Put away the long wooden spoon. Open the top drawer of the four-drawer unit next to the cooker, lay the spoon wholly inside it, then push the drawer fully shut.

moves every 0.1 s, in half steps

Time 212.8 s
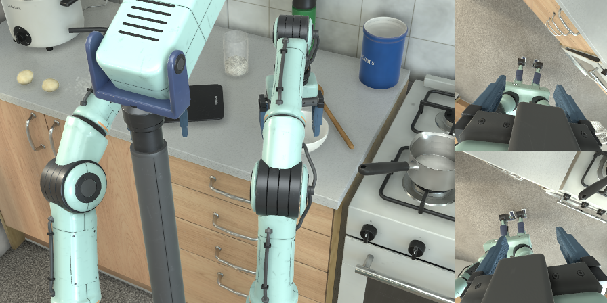C540 R528707502500600500600500507094e518680435 L460708506500600500600500507094e429688450

hold
Re510500498
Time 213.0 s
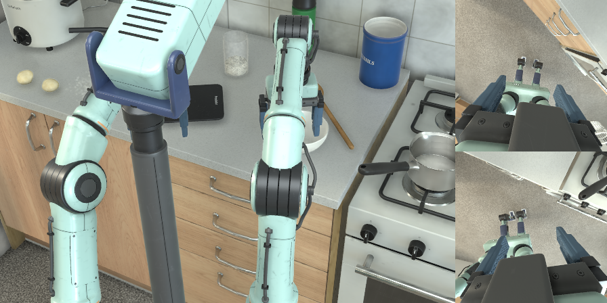C540 R528707502500600500600500507094e518680435 L460708506500600500600500507094e429688450

Re526502498
Re540502498
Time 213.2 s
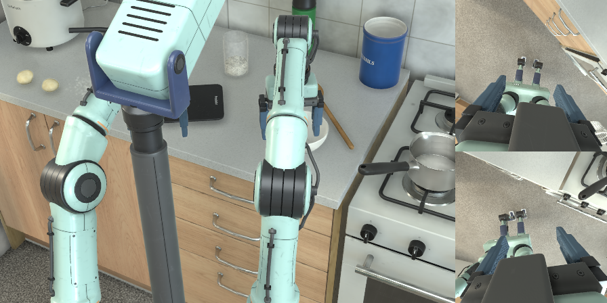C540 R528707502500600500600500507094e519680435 L460708506500600500600500507094e429688450

Re546504499
R500500500500500500460e545506501 L500500500500500500460
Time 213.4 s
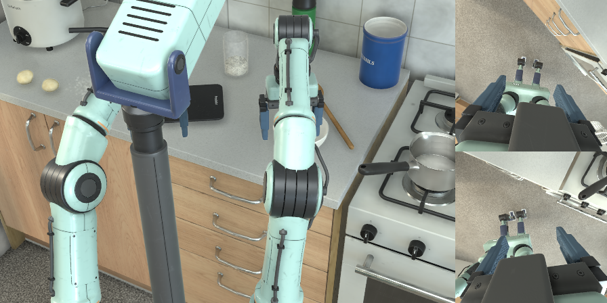C540 R528706502500600500600500507080e523680435 L460707506500600500600500507080e429688450

R503504506502500500460e537506502 L503510504499498496460
R510510515504498501467e527506504 L507524507498496490472
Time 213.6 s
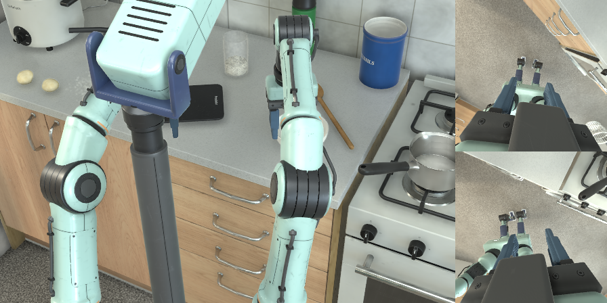C540 R528707503500600501600500507054e526681435 L460708506501600500600499507054e429688450

R521518529508498501500e521504507 L515550516499490482500
R531528544511496502500e524506510 L522574523498486472500
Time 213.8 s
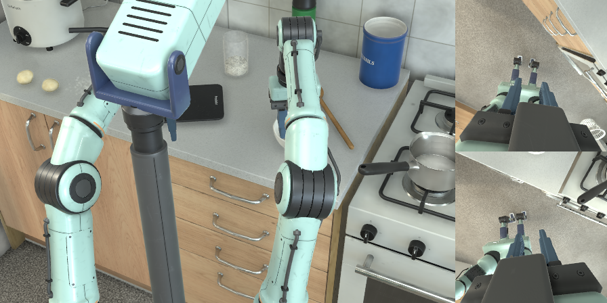C540 R530708505500600503600500508031e528681435 L462712507506600499599494510036e427687449

R542536558514494502500e533510515 L527592530496480464500
R549544569519494503500e541514518 L532602533496478460500
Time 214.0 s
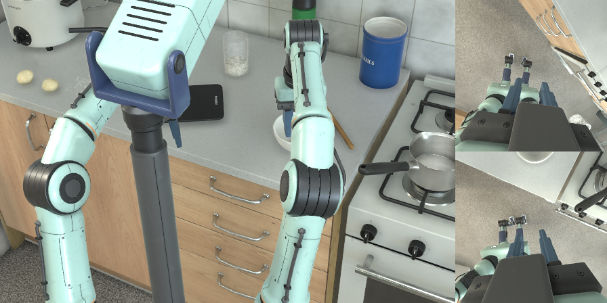C540 R533711510499600507600501509031e531682437 L464720510517599499597484515036e423687448

R555548576521492505500 L532604535497478458500
R557548578521492505500 L532604535497478458500
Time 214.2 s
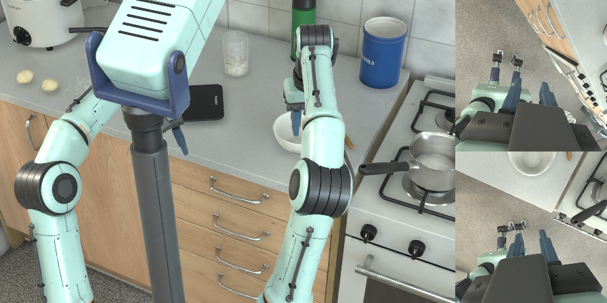C540 R538716516497599513599501511031e535684438 L467729513528596499594473522036e419687447

R557548580521492505500 L532602535497478456500
R555548580523492502500 L532602535497476456500
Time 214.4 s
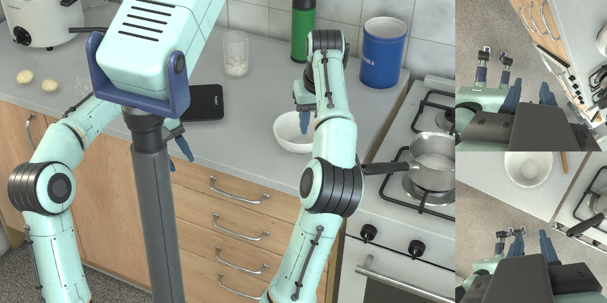C540 R543720523495598518599502514031e540686441 L469738515540592500588462528036e416687447

R555548580523492504500 L530602536497476456500
R557548578523492502500 L530600536497476458500
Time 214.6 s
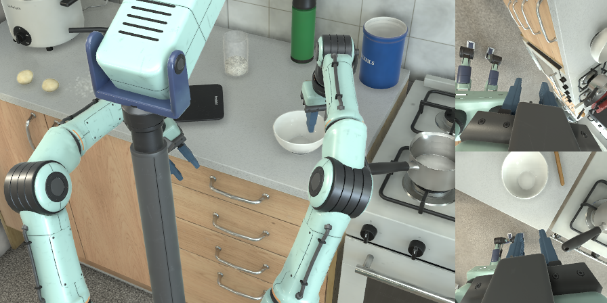C540 R547724529494597525599502516031e544688443 L472746518551586502580451535036e414688448

R557548578523494504500 L528600536497478458500
R557548580523494504500 L530600538497478458500
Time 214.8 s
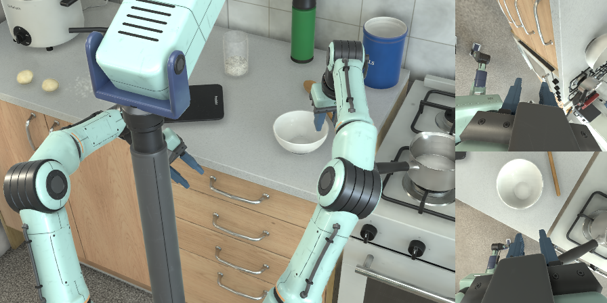C540 R552728536492595531598502518031e548691445 L475755521561579505571443540036e413689450

R557548580523492504500 L528600538497478456500
R557548580523492502500 L528600538497478456500
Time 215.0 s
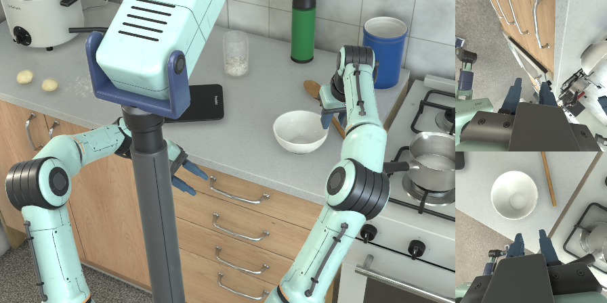C540 R557732542490593536598502521031e552695448 L477763524570571508561435545036e412692454

R557548578523492502500 L529602540497478458500
R555548578523492502500e549560541 L531604544498478460500
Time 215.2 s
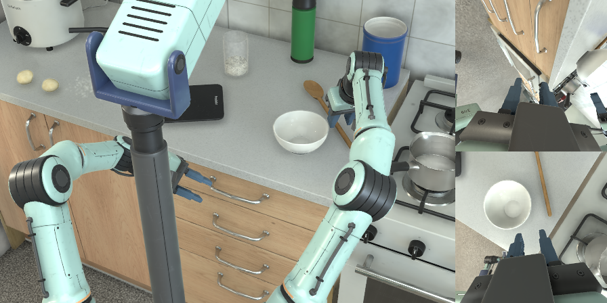C540 R562736549489590542597501523031e556699451 L480772528577562512550428549036e411696459

R553550579521494505500 L538600551498480464500
R549554579519494505500 L543594556499484470500
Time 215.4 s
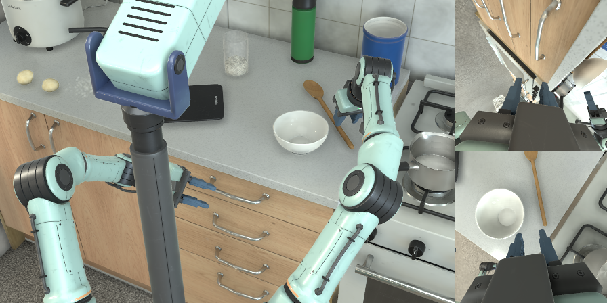C540 R566740556487587547597501525031e561704455 L483780532583554516539424552036e410702466

R541560577517494503500 L550582561501488478500
R530568574514496502500 L552572561499492484500
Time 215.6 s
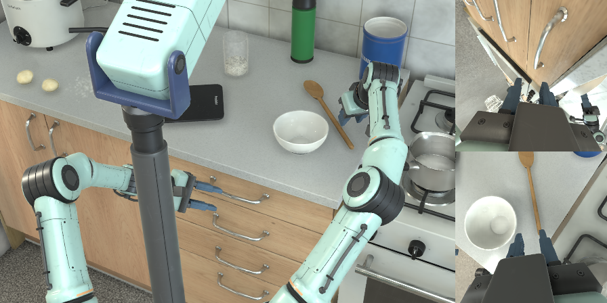C540 R570745562485585551596501527031e563710460 L487787537585549519532422554036e410709473

R515568567510496500500 L554562560
R507566556 L554554560
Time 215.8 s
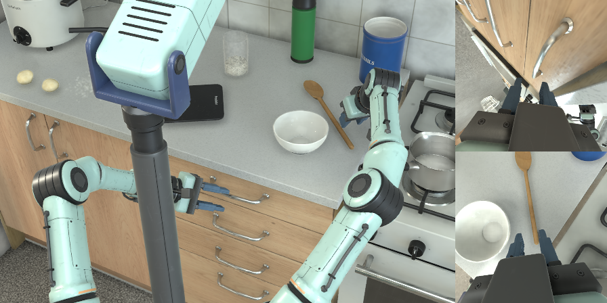C540 R571751568484583553596500528031e564716464 L491792542586546520530422554036e412716478

R499552543504498499500 L549544553500498498500
R496540529 L539534542
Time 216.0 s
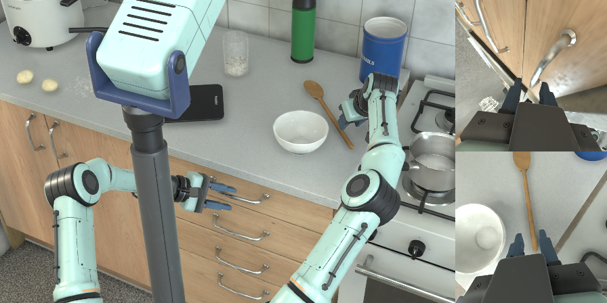C540 R571756571484583554596500529031e564720467 L496796547586546520529422555036e416722482

R497522517 L524522526
R497510507 L512510514
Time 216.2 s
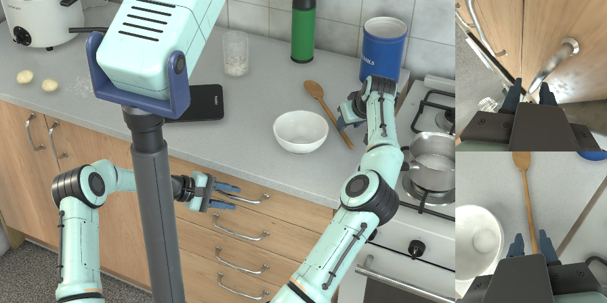C540 R570758573484583554596500529031e564721469 L498798549586546520529421555036e418725484

hold
R500500500
hold
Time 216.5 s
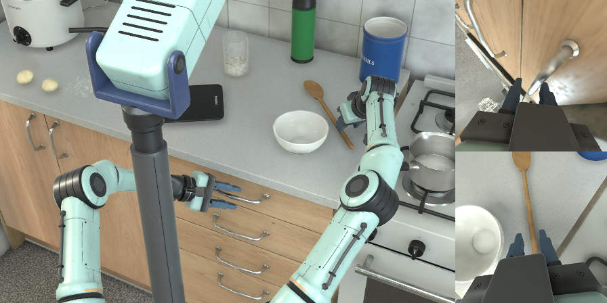C540 R570758573484583554596500529031e564721469 L498798549586546521529421555036e419726485

hold
L500498500500500500464
hold
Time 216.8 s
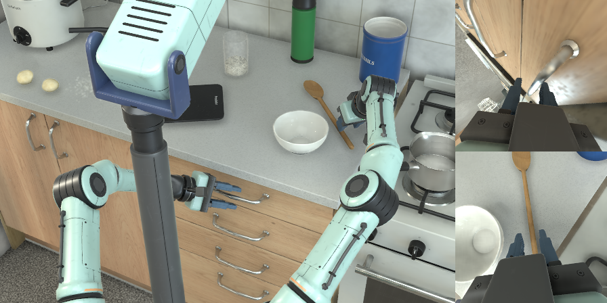C540 R570758573484583554596500529031e564721469 L498798549586546521529421555032e419726485

hold
L500502498
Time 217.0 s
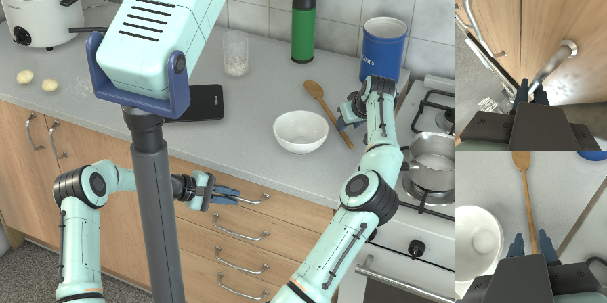C540 R570758573484583554596500529031e564721469 L498798549586546521529421555014e419726485

R500502502 L497502494
R497512509500502500500 L494502485
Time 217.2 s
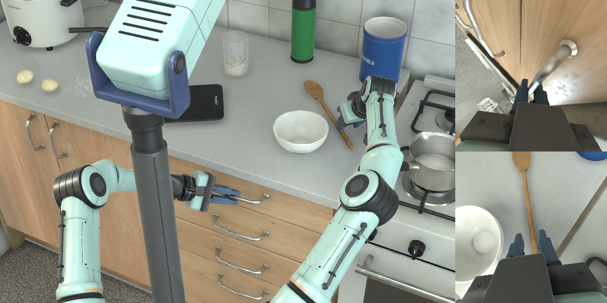C540 R570758573484583554596500529031e564721469 L498798549586546521529421555014e419726485

R496522515 L485502468e484480488
R493528519 L471502442
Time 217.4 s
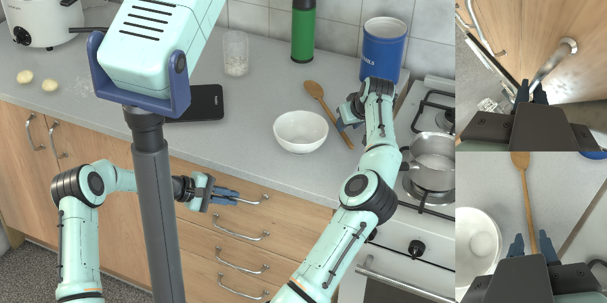C540 R570760574484583554596500528031e564722470 L497798548586546521529421554012e418725484

R491530520 L459504417
R489530520 L445504393
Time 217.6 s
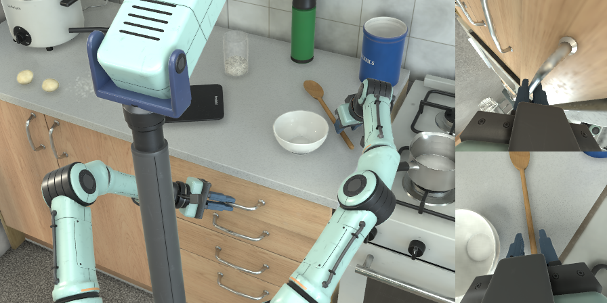C540 R569763576484583554596500528031e563724471 L494798541586546522528421554012e414721482

R491530522500502500500 L439504382
R494532523 L438504378
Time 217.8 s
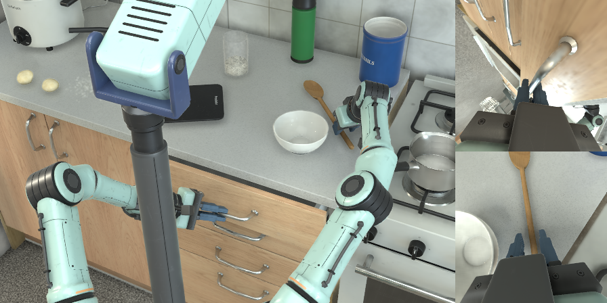C540 R569765578485583554596500528031e562726473 L489798531586546522528421554012e409717478

R495526519 L436504377
R496516511 L436506377
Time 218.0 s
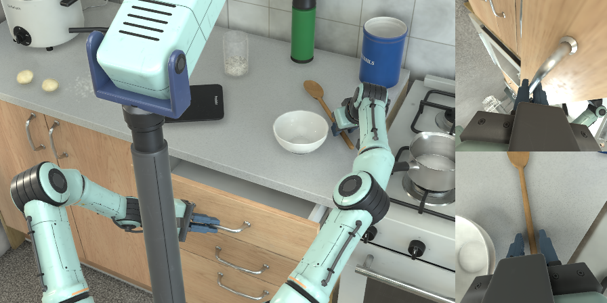C540 R568768580485583554596500527031e562728475 L483798522586546522528421554012e403714474

L438506380
L444506391
